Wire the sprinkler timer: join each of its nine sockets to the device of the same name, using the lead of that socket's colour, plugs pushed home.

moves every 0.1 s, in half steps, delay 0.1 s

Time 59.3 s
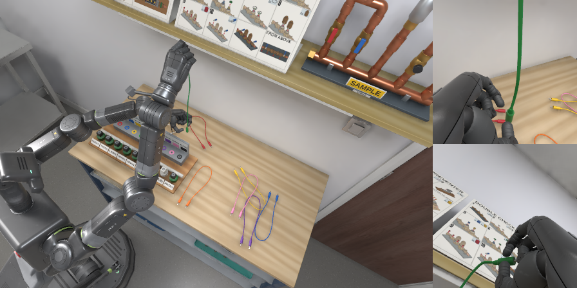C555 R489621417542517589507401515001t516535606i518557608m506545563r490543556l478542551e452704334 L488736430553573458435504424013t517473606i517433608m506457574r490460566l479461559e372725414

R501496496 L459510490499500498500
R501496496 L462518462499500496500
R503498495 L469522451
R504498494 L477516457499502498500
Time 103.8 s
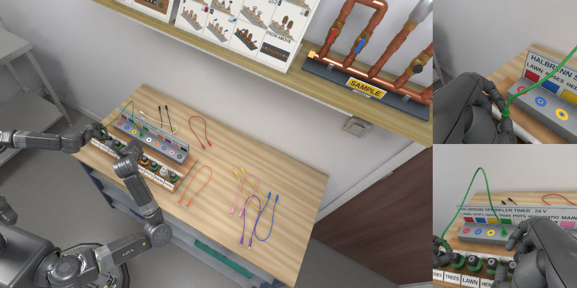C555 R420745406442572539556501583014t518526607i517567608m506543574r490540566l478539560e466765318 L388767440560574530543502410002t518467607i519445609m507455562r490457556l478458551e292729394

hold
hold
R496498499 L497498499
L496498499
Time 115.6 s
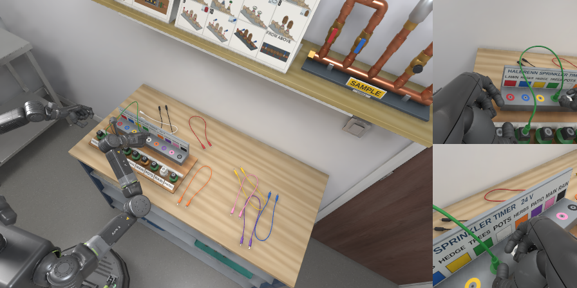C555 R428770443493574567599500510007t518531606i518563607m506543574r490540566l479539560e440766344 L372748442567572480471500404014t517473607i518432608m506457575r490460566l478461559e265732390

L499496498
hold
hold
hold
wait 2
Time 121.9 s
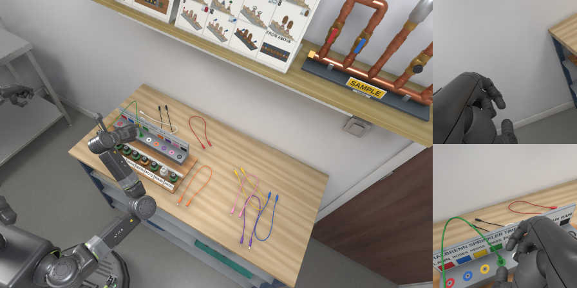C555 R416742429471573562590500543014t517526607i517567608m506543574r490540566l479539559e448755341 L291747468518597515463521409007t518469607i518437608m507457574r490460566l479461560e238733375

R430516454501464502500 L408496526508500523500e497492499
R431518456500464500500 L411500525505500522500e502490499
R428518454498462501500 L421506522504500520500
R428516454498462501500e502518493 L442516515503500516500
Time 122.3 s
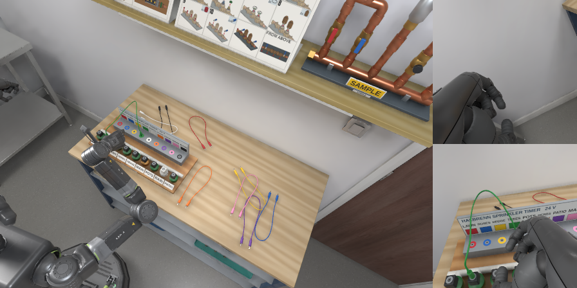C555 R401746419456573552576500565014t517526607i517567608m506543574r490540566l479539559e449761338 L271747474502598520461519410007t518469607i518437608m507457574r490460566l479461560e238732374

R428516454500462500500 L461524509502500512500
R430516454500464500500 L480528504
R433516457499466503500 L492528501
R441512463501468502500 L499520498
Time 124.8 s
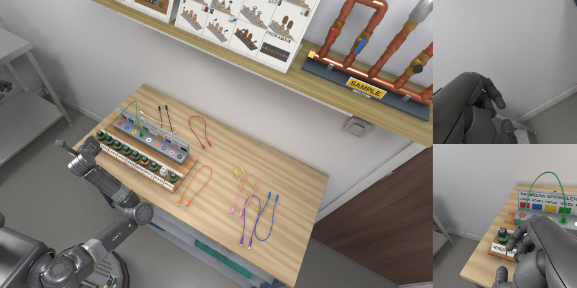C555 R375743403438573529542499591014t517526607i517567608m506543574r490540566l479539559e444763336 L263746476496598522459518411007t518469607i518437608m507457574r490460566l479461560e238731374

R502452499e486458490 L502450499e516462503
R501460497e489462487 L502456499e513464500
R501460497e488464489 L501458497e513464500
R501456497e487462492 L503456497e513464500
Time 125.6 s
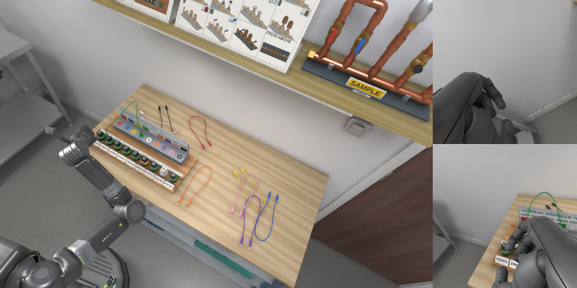C555 R375724403438573529542499591014t517526607i517567608m506543574r490540566l479539559e439746332 L263728476496598521459518410007t518469607i518437608m507457574r490460566l479461560e244715375

R501458497e487464494 L501458497e513466502
R499458498498500501500e485464494 L501460497e513466502
R502460499e485464494 L501458497e516464503
R504466499e487470492 L501464497e514466504
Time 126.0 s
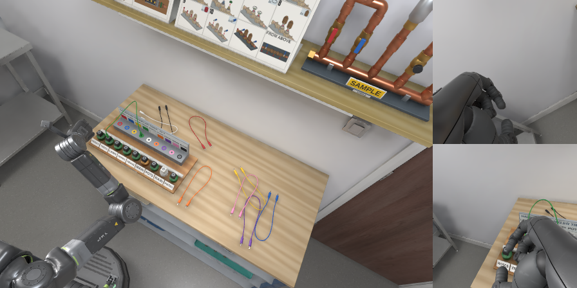C555 R375716404438573528542500591014t517526607i517567608m506543574r490540566l479539559e436738331 L263719476496598521459518410007t518469607i518437608m507457574r490460566l479461560e247708375

R503476497e487482494 L504474499e514478504
R501488497e487496498 Le512494504
hold
hold
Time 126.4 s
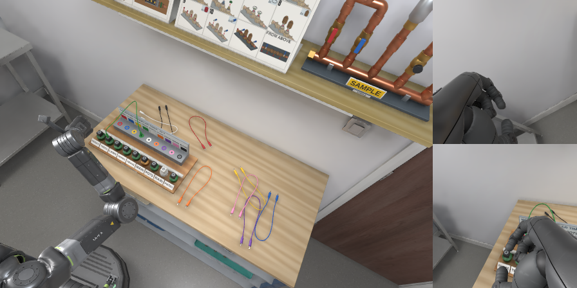C555 R375711404438573528542500591014t517526607i517567608m506543574r490540566l479539559e434734330 L263714477496598521459518410007t518469607i518437608m507457574r490460566l479461560e250703376

L501494496
hold
hold
B500500498
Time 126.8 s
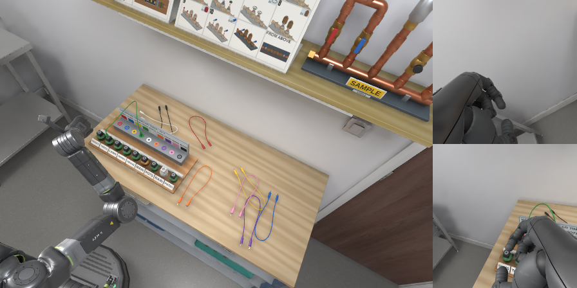C555 R375711404438573528542500591014t517526607i517567608m506543574r490540566l479539559e433735330 L263715477496598521459518410007t518469607i518437608m507457574r490460566l479461560e250704376

B503501492
B507503482
B511505471
L503500503499500503500 B514507460
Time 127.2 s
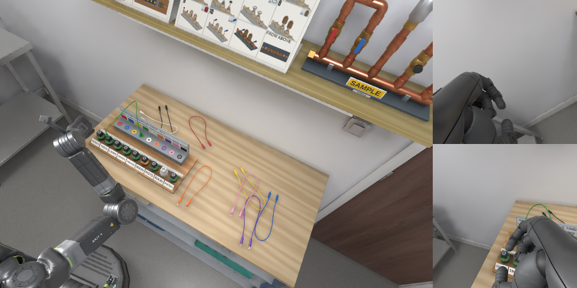C555 R378711404439573530544500590014t517526607i517567608m506543574r490540566l479539559e434735329 L268714479496598522457518412007t518469607i518437608m507457574r490460566l479461560e252704379

B517508451
B520509443
B523510437
B526511429
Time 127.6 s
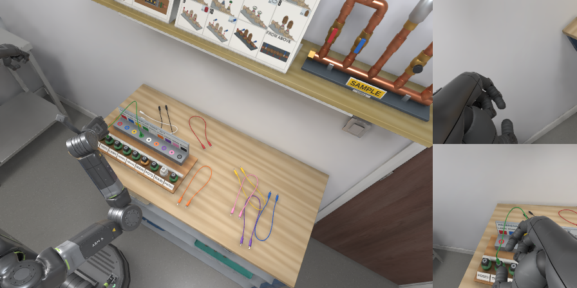C555 R394711406444573538556500583014t517526607i517567608m506543574r490540566l479539559e440735323 L296715496499598521445517418007t518469607i518437608m507457574r490460566l479461560e267703398

B527511424
B528511422
B529512420
B529512419
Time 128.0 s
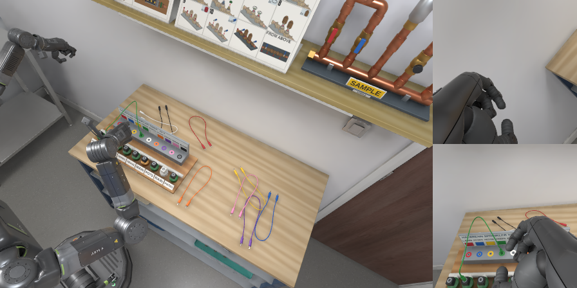C555 R421711403453573549573500568014t517526607i517567608m506543574r490540566l479539559e446735312 L345715513503598521428517433007t518469607i518437608m507457574r490460566l479461560e294703424

B528511422
B527511425
B525511430
B523510435
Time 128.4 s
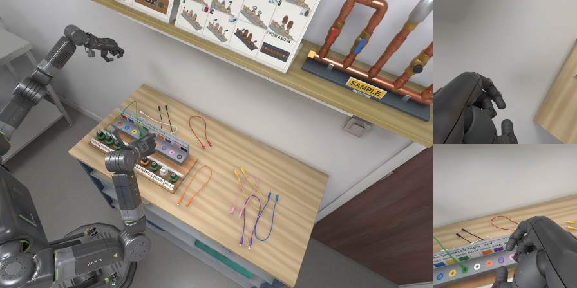C555 R447711394466573559587500549014t517526607i517567608m506543574r490540566l479539559e451735299 L399715518508598520414517451007t518469607i518437608m507457574r490460566l479461560e329703444

B521509442
B517508451
B514506460
B511505469
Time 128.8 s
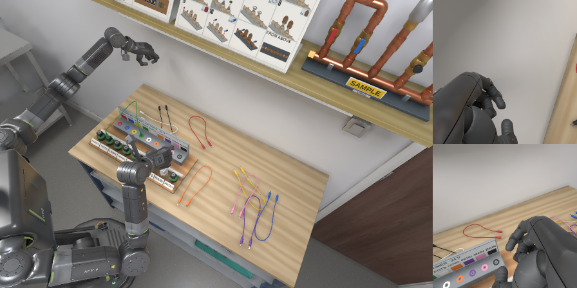C555 R465711383477573564594500533014t517526607i517567608m506543574r490540566l479539559e452735289 L440715514511598518407517467007t518469607i518437608m507457574r490460566l479461560e358703453

B507503479
B503501491
hold
hold
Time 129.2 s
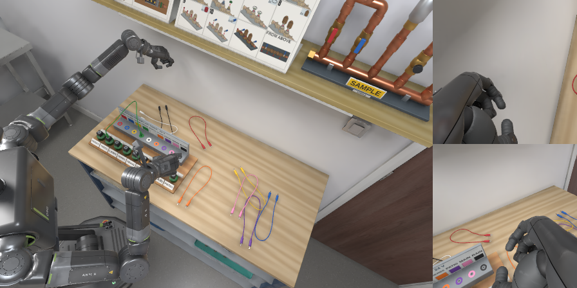C555 R471711377482573566596500527014t517526607i517567608m506543574r490540566l479539559e452735285 L455715510512598517405517474007t518469607i518437608m507457574r490460566l479461560e369703455

hold
hold
hold
hold
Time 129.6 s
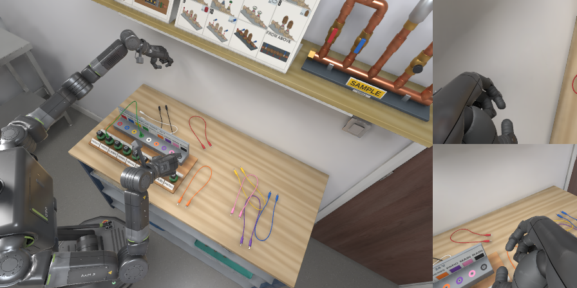C555 R471711377482573566596500527014t517526607i517567608m506543574r490540566l479539559e452735285 L454714510513598517405517473007t518469607i518437608m507457574r490460566l479461560e369703455

hold
hold
hold
hold
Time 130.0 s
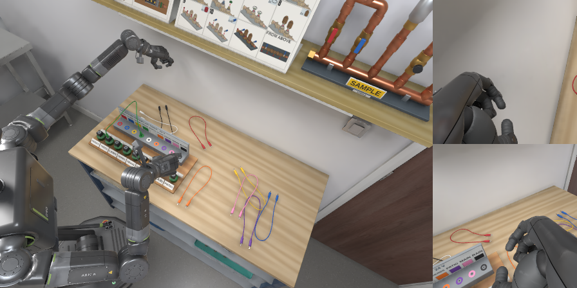C555 R471711377482573566596500527014t517526607i517567608m506543574r490540566l479539559e452735285 L455714510513598517405517474007t518469607i518437608m507457574r490460566l479461560e369703455

R499512498t501504500i501496500 L499508496
R499530496t501507497i501493497m500500499r500500499l500500499 L499524496503500501500
R499554496t500502500i500498500m500500501r500499500l501500500 L497546497506500504500
R499570496t500503498i500496498m499500500r500500499 L499566496508500506500
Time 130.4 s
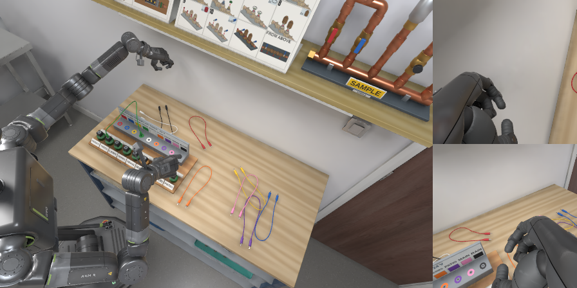C555 R471715377482573566596500527007t518531606i518562606m506543574r490540566l479539559e451737284 L455718510512598518405517474007t518469607i518437608m507457574r490460566l479461560e368705455

R497582499t501512495i502488495m500500498r500500498l500500498 L498586494510500505500
R497578499t500499500i500499500m500501500r500500501l500500501 L498598494511500507500
R499564496t500497502i499504502m500500501r500500501l500500501 L497604497511500507500
R499542496 L499604496511500507500
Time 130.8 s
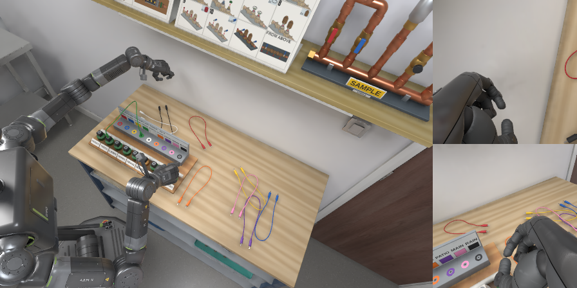C555 R471732377482573566596500527000t518535604i519558605m506544573r490540565l479539559e446747280 L454737510507596525404514475007t518469607i518437608m507457574r490460566l479461560e363714456

R499520496 L497604497509500510500
R499506498i500501501 L496602495509500510500
Rt500499500 L497602497509500510500e497532492
L498604494509500508500e501532491
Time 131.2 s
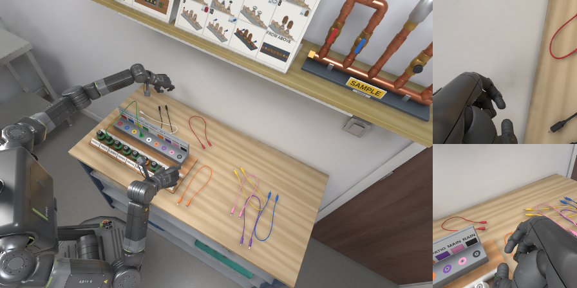C555 R471736377482573566596500527007t517531606i518563608m506543574r490540566l479539560e444750278 L454759510501595532404509476007t518469607i518437608m507457574r490460566l479461560e361723455

L499596496509500508500
L498586494506500506500
L497568497
L499550496503500501500
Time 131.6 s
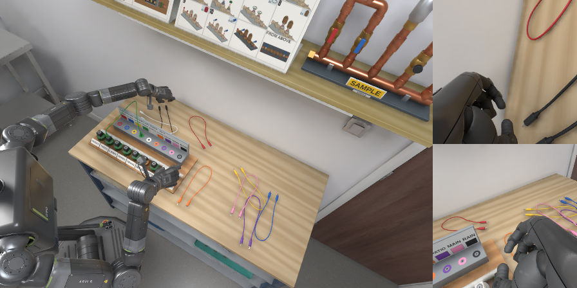C555 R471736377482573566596500527008t517531606i518563608m506543574r490540566l479539560e444751278 L453779510496593537403505476007t518469607i518437608m507457574r490460566l479461560e362730453

L499532498
L499518498
L499506498
hold
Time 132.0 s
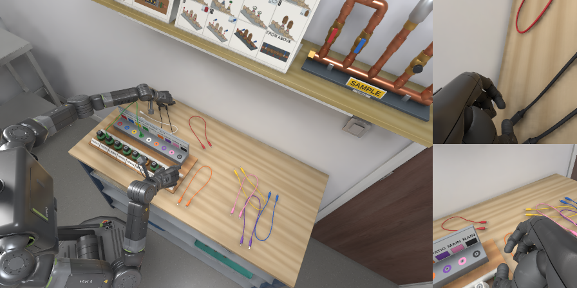C555 R471736377482573566596500527008t517531606i518563608m506543574r490540566l479539560e444750278 L453786510496593537403505476007t518469607i518437608m507457574r490460566l479461560e363733451

hold
L499496496
hold
L497500497
L497506497
L499514498
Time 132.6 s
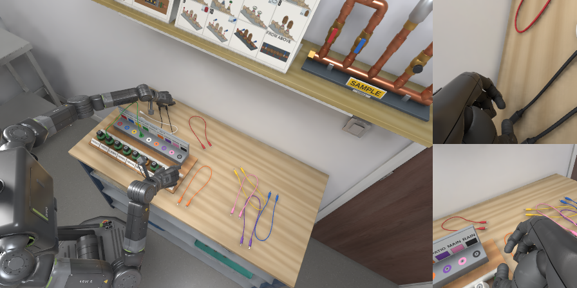C555 R471736377482573566596500527008t517531606i518563608m506543574r490540566l479539560e444750278 L453786510496593537403505476007t518469607i518437608m507457574r490460566l479461560e363733451

L501520497503498501500
L506518498
L510514499
L513508500
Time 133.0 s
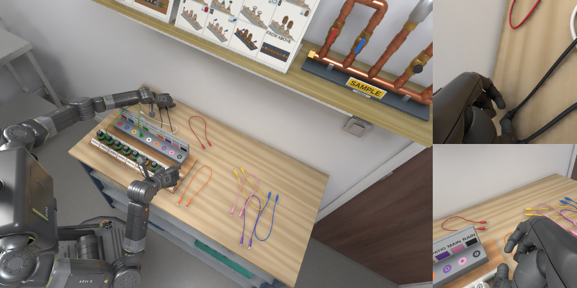C555 R471736377482573566596500527008t517531606i518563608m506543574r490540566l479539560e444750278 L454790510495592538403505475007t517469607i518437608m507457574r490460566l479461560e365735450

L509506501
L504502501
L502498499
hold
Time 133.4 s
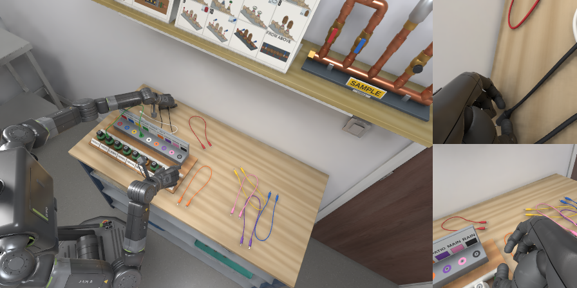C555 R471736377482573566596500527008t517531606i518563608m506543574r490540566l479539560e444750278 L456792511495592538403505475007t517469606i518437608m507457574r490460566l479461560e369735448

hold
hold
L497498497500502500500t500495500i500505500
L495498497497504499500
L495498497i500505500
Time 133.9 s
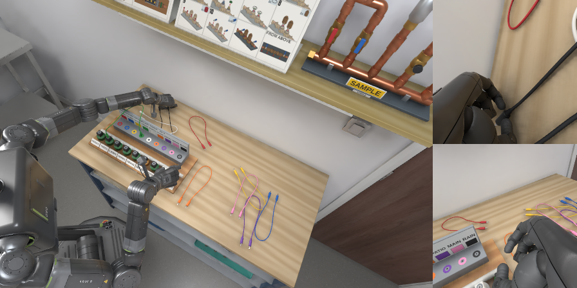C555 R471736377482573566596500527008t517531606i518563608m506543574r490540566l479539560e444750278 L456792511495592538403505476004t517467606i518439608m507457574r490460566l479461560e369735448

L495498497500500500500i500505500
Lt501501499i501503499
Lt501496497i501507496m500500497r500500497l500500498
Lt501490494i502510493l501500497
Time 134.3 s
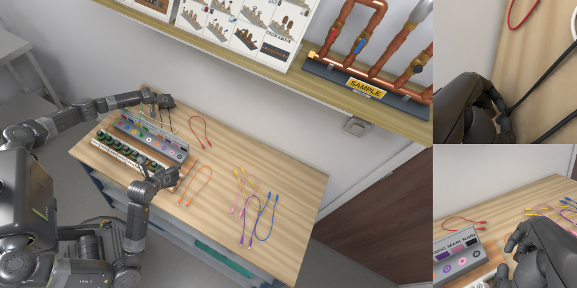C555 R471736377482573566596500527008t517531606i518563608m506543574r490540566l479539560e444750278 L456792510496593537403505477002t518466606i518442608m507457574r490460566l479461560e368735448

Rt500494501i499506500 L499496498m500500497r500500497
Rt499489501i498511500 L499490498t501492496i502508496m500500497r500500497l501499497
Rt499489501 L499478498t500496498i501505498m500500497r500500497
Rt499494500 L497466499t500496499m500500497r500500497l500500498
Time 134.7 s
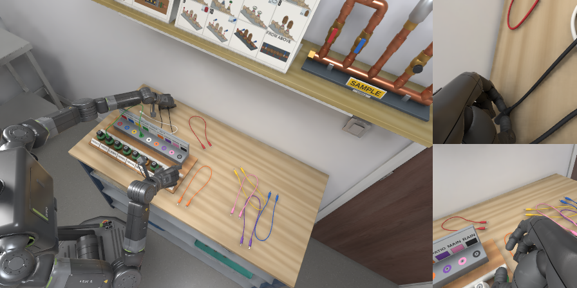C555 R471736378482573566596500527019t517523607i517571608m506543574r490540566l479539560e444750278 L456791510496593537403505476000t518464605i519443607m507457570r490460562l479460556e368735448

Rt500498499 L497456499m500500497r500500497l500500498
Rt500500499 L497444497502500499500m500500497l500500498
L499434492503500497500m500500497r500499497l500499498
L500426487502500493500
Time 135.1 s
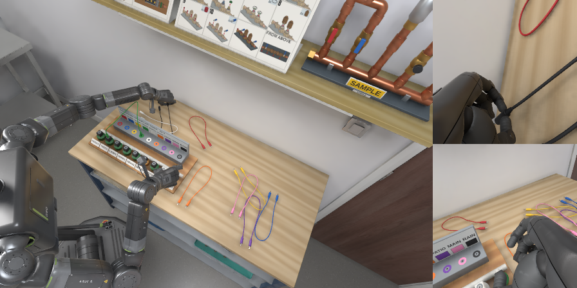C555 R471736378482573566596500527024t517519606i516574608m506543574r490540566l479539560e444750278 L455782511496592538403506477000t517465606i519443608m507457566r490460559l479460553e366732450

L503418478504502488500m500499498l500499498
L506410468506504481500e458480520
L510408459507506477500m500499498r499499499l500499499
L510402454508506472500t501494498i501506497
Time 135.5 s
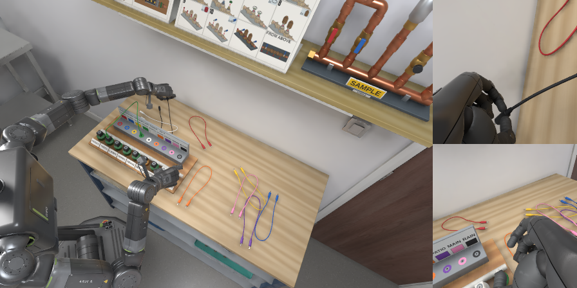C555 R471736378482573566596500527024t517519606i516574608m506543574r490540566l479539560e444750278 L457765506506591541404516479001t517465606i519443608m507456564r490459557l478459551e359729454

L511404450506508468500t501495498r500498499
L511402450506508466500t501494497i501507496
L511402450504510467500t500495498i501506497
L511402450504510467500t501494497i502507496
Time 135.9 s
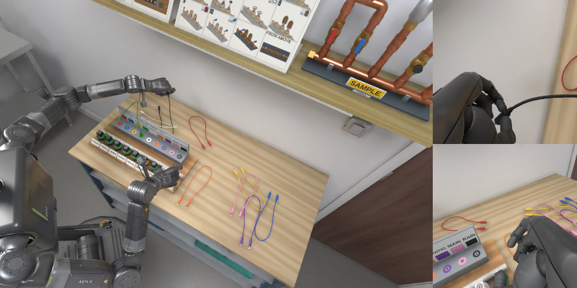C555 R471736377482573566596500527024t517519606i516574608m506543574r490540566l479539560e444750278 L460745496528585545409538485001t518465606i518443608m507455562r490457556l478458551e349726457

L511402450504510467500t500495498i501506497
L508404449502510468500t501496498i501505497
L506406448500510468500
L503404446500512468500
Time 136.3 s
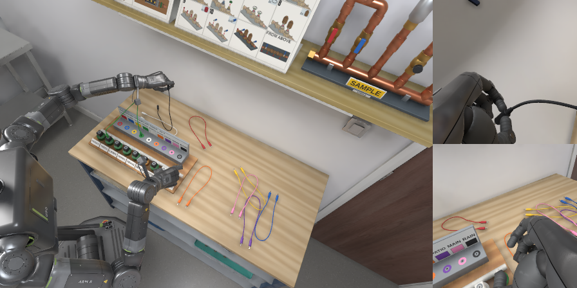C555 R471736377482573566596500527024t517519606i516574608m506543574r490540566l479539560e444750278 L463726486550575543419559492001t518465606i519443608m507455562r490457556l478458551e345725458

L503404446498514469500e491492503
L501408447498514469500e494494502
L502410449498512469500e500498500
L501416453497512472500e504504499
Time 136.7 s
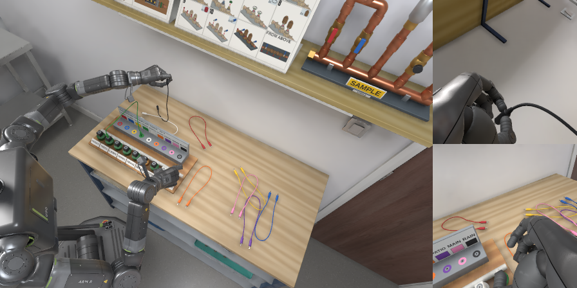C555 R471736377482573566596500527024t517519606i516574608m506543574r490540566l479539560e444750278 L464706476569562537434575498001t518465606i519443608m507455562r490457556l478458551e343724458

L499426460496510476500e508502499
L498434463498510480500e510502499
L498436467498510482500
L498440469496510482500
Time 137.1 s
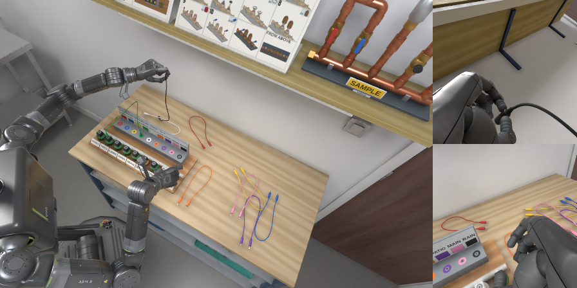C555 R471736377482573566596500527024t517519606i516574608m506543574r490540566l479539560e444750278 L465691468581550530447585501001t518465606i519443608m507455562r490457556l478458551e344725458

L496442470497508484500
L498446467497508484500
L496448463498508486500
L496452461498506488500
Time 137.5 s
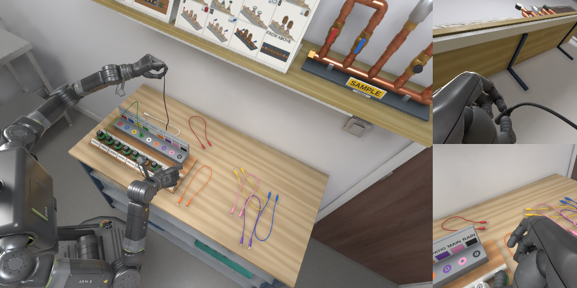C555 R471736378482573566596500527024t517519606i516574608m506543574r490540566l479539560e444750278 L465679461588541524457590501001t518465606i519443608m507455562r490457556l478458551e347725458

L496456455499506490500
L496462449497504492500
L494464445497504492500
L494466443498504494500
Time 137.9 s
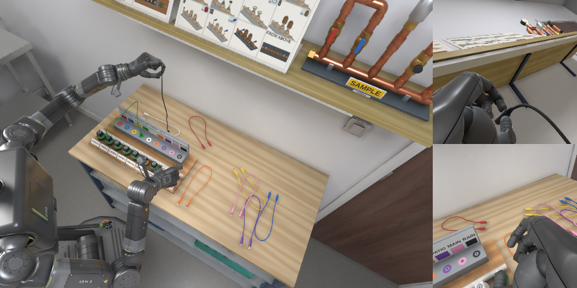C555 R471736378482573566596500527024t517519606i516574608m506543574r490540566l479539560e444750278 L464671452591536520463593501001t518465606i519443608m507455562r490457556l478458551e352726457

L494466445498504494500
L495460447500502494500
L496450451500504494500
L498438456497504492500
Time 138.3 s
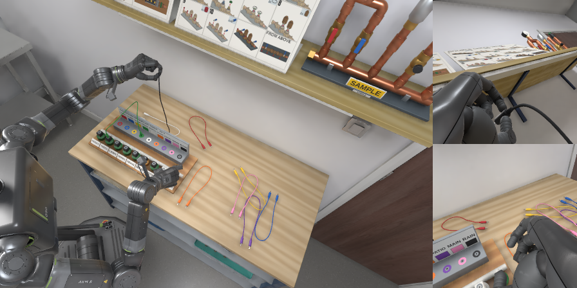C555 R471736377482573566596500527024t517519606i516574608m506543574r490540566l479539560e444750278 L464663441593532517468595501001t518465606i519443608m507455562r490457556l478458551e358727455

L503422463497506491500
L506408468496506489500
L508398472498508488500
L506396473498508488500
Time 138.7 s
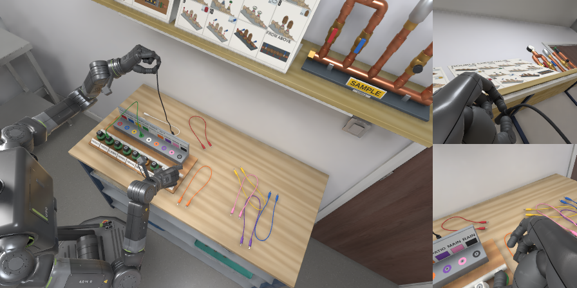C555 R471736378482573566596500527024t517519606i516574608m506543574r490540566l479539560e444750278 L465647435596526513474597500001t518465606i519443608m507455562r490457556l478458551e369721453

L504398475499506490500
L505410477497506491500i501506496e536444488
R493498517 L504430482497504492500t500496499i501506497e526456489
R485496556502500499500e504488543 L502450487498504494500e522472489
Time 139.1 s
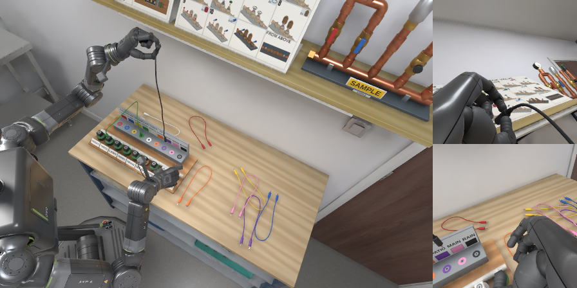C555 R471736378482573566596500527024t517519606i516574608m506543574r490540566l479539560e444750278 L466627430598519508481598499001t518465606i519443608m507455562r490457556l478458551e379709450

R481496565e509480546 L500470494499502496500i501505497e514486491
R488498540
hold
hold
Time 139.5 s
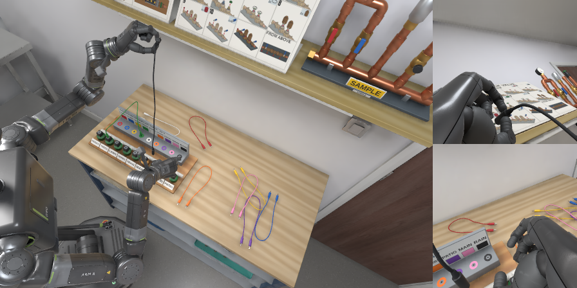C555 R469736388482573566596500527024t517519606i516574608m506543574r490540566l479539560e445748285 L467623430598518506482598499001t517465606i519443608m507455562r490457556l478458551e382705448

hold
hold
hold
hold
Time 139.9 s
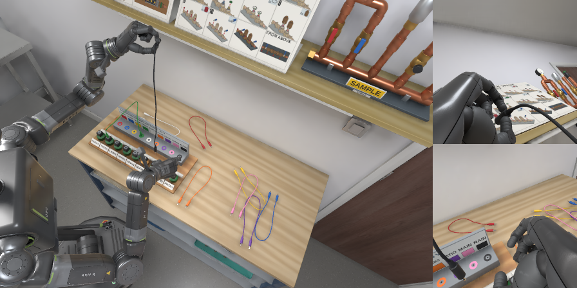C555 R469736387482573566596500527024t517519606i516574608m506543574r490540566l479539560e445748285 L467622429598517506483598499001t517465606i519443608m507455562r490457556l478458551e382705448

L497500499
hold
hold
hold
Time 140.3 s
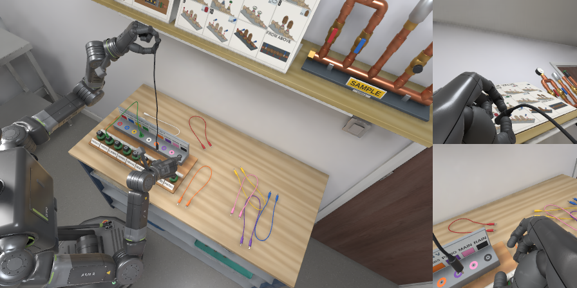C555 R469736388482573566596500527024t517519606i516574608m506543574r490540566l479539560e445748285 L467623429598517506483598499001t517465606i519443608m507455562r490457556l478458551e381705449

hold
hold
hold
hold
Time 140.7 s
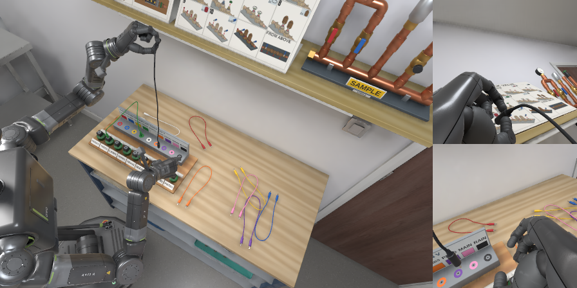C555 R469736388482573566596500527024t517519606i516574608m506543574r490540566l479539560e445748285 L467623429598517506483598499001t517465606i519443608m507455562r490457556l478458551e381705449

hold
hold
hold
hold
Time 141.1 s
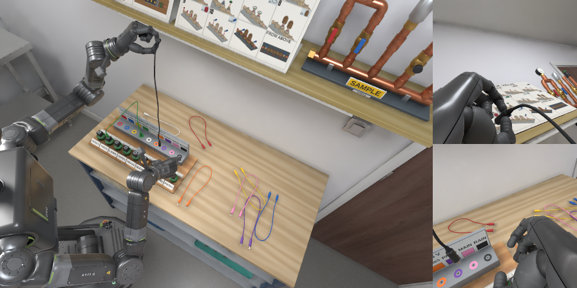C555 R469736388482573566596500527024t517519606i516574608m506543574r490540566l479539560e445748285 L467623429598517506483598499001t517465606i519443608m507455562r490457556l478458551e381705449

hold
hold
hold
hold
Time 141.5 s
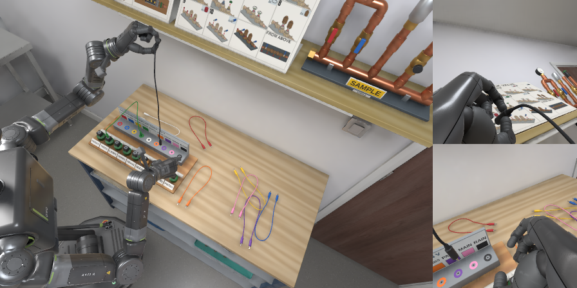C555 R469736388482573566596500527024t517519606i516574608m506543574r490540566l479539560e445748285 L467623429598517506483598499001t517465606i519443608m507455562r490457556l478458551e381705449

hold
hold
hold
hold
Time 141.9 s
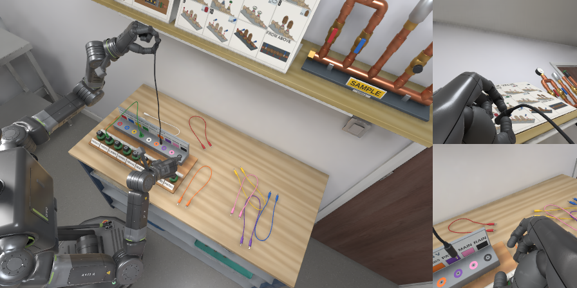C555 R469736388482573566596500527024t517519606i516574608m506543574r490540566l479539560e445748285 L467623429598517506483598499001t517465606i519443608m507455562r490457556l478458551e381705449

hold
hold
R495498510497500499500t500504500i501495500e509484503
R491498524e516470511
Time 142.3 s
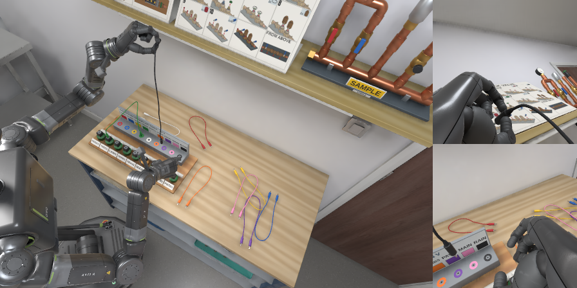C555 R469736388482573566596500527024t517519606i516574608m506543574r490540566l479539560e445748285 L467623429598517506483598499001t517465606i519443608m507455562r490457556l478458551e381705449

R486498540496500499500i501495500e513470532
R482500552492500501500i500496500
R478498560491500499500t500503500
R480496559491500499500t501503500 L497496497
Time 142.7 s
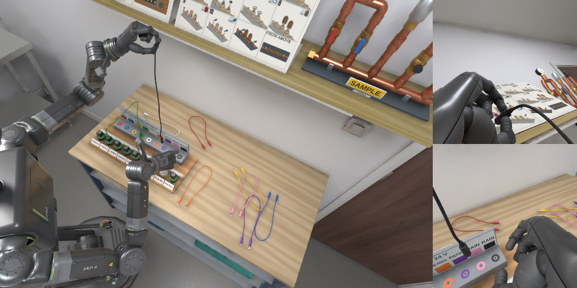C555 R466736397482576562596501527017t517524606i517568608m506543574r490540566l479539560e447743291 L467623429598517507483598499001t517465606i519443608m507455562r490457556l478458551e381705449

R482498548493500498500t500501500
R487498532496500499500t501503499i501495498m500500499r500500499l500500499
R494498513t500501500i500500499m500501500r500501500l500499500
R499498503i500501500r500500501
